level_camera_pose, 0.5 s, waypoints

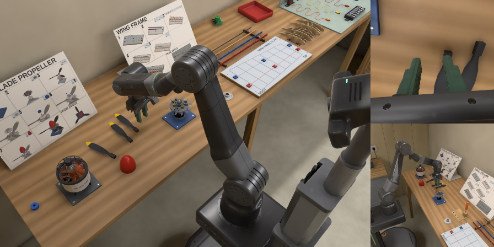R -178 990 925, 1 100 0, -54 1 -84, 30. Base. Camera 1068, 0 75 67, 100 0 0
R455748481501600500446501416030 B500500500

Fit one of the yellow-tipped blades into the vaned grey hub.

R448751478501600500432500427030
